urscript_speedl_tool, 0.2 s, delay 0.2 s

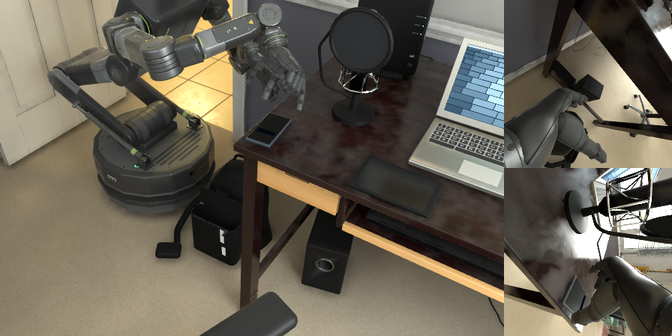R 98 693 1110, -29 79 -54, 88 0 -47, 59, tips 15 -4 124, 15 98 126, 6 44 75, -10 40 66, -21 39 60. L 55 869 1464, -17 39 -90, -83 -56 -9, 96, tips 15 12 123, 21 -106 124, 4 -106 125, -13 -107 122, -28 -104 102. Camera 1506, 1 64 77, 100 -2 0

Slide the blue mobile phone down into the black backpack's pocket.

speedl(in_tool([0.035, 0.002, 0.098, 0.00, 0.00, 0.00]), a=5) # right
rq_move(98) # right
set_thumb([0.000, 0.000, 0.000]) # right
set_index([0.000, 0.000, 0.000]) # right
set_middle([0.000, 0.000, 0.000]) # right
set_ring([0.000, 0.000, 0.000]) # right
set_little([0.000, 0.000, 0.000]) # right
speedl(in_tool([0.000, 0.000, 0.000, 0.00, 0.00, 0.00]), a=5) # left
rq_move(0) # left
set_thumb([0.000, 0.000, 0.000]) # left
set_index([0.000, 0.000, 0.000]) # left
set_middle([0.000, 0.000, 0.000]) # left
set_ring([0.000, 0.000, 0.000]) # left
set_little([0.000, 0.000, 0.000]) # left
